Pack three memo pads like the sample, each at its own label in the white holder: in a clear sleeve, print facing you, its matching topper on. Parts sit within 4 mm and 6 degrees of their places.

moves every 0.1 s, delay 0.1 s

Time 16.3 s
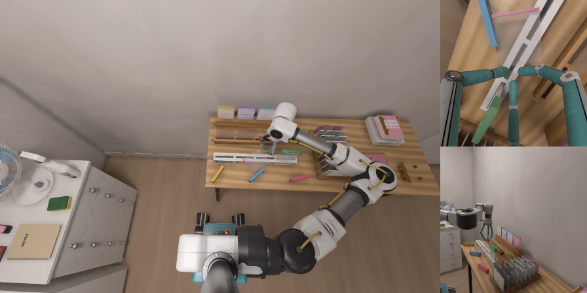C565 R557729352500600494509506599026t500480700i517510699m483509699e626661296

R475511485501523500500t500483500i515509500m485509500
R476510486501524500500t500483500i515509500m485509500
R478509487501524500500t500484500i515509500m485508500
R478509487500523500500t500484500i515508500m485508500
R479509487500523500500t500484500i515508500m485508500
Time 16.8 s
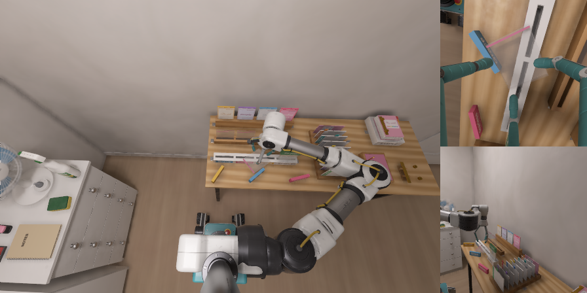C565 R549733347499600495537505593077t500454700i539523699m461522699e625663298

R479509487501523500500t500484500i515508500m485509500
R479509487501523500500t500484500i514509500m486509500e496505504
R477510486501523500500t500488500i510506500m490506500e495505505
R476510486501523500500
R475513485501523500500i502501500
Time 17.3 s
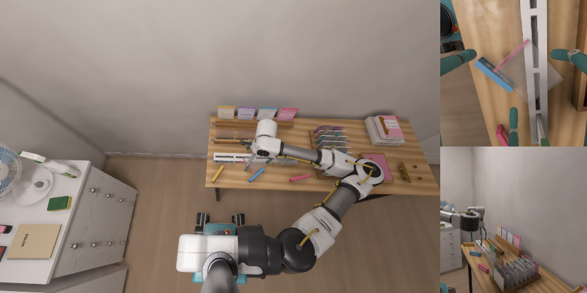C565 R540738342498600497565504576130t500428700i562536700m438536700e622666301

R474515485501521500500
R478516487500515500500
R483515490
R490510494
R495505496500501500500
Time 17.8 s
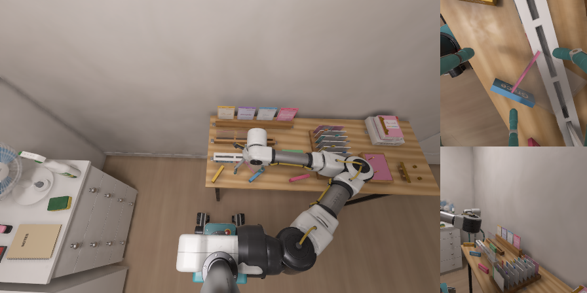C565 R531744337497600498582504557134t500426700i563537700m437536700e618671305

R498501498
hold
hold
R500507500
R500514501
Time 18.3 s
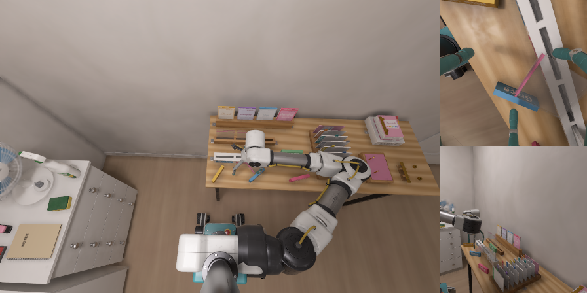C565 R531746336497600498582504557134t500426700i564537700m437536700e618672305

R500520501501499500500
R500520501
R500517500
R500512499
R499507499
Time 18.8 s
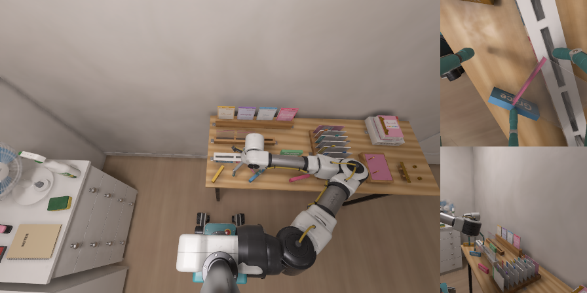C565 R531753337497600498582503557134t500426700i564537700m437536700e618676304

hold
hold
R499500499t500501500i498499500m503499500
Rt500507500i493496500m505498500
Rt500510499i496498500
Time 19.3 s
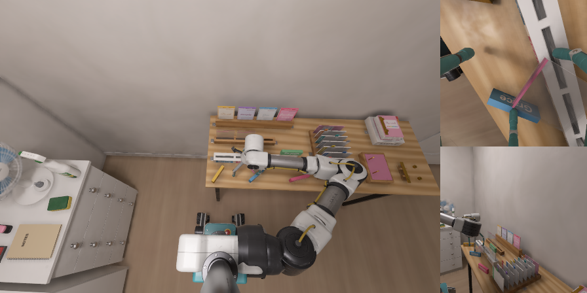C565 R531754337497600499582503557132t500427700i562536700m437536699e618676304

Rt500503500i496498500m505497501
Rt500503500i497498500m505496501
hold
Rm505497501
Rt500501500i497498500m504497501
